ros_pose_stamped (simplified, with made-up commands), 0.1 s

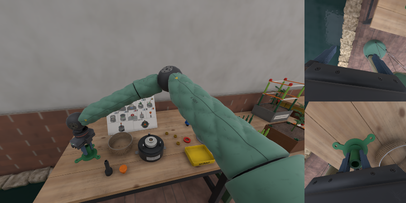R 657 259 106, -1 -1 -100, 86 -50 0, 27. L 387 579 342, 0 0 -100, 0 -100 0, 110. Base. Camera 150 -11 641, 88 -20 -44, -21 -98 1
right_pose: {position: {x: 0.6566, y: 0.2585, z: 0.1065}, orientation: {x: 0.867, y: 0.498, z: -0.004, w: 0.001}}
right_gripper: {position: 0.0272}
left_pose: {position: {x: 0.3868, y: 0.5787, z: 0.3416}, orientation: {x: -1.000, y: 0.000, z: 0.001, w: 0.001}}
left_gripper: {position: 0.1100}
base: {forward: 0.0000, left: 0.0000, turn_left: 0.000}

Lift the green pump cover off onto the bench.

right_pose: {position: {x: 0.6569, y: 0.2607, z: 0.0845}, orientation: {x: 0.867, y: 0.498, z: -0.001, w: -0.001}}
right_gripper: {position: 0.0000}
left_pose: {position: {x: 0.3869, y: 0.5780, z: 0.3419}, orientation: {x: -1.000, y: 0.000, z: 0.000, w: 0.001}}
base: {forward: 0.0001, left: 0.0001, turn_left: 0.000}
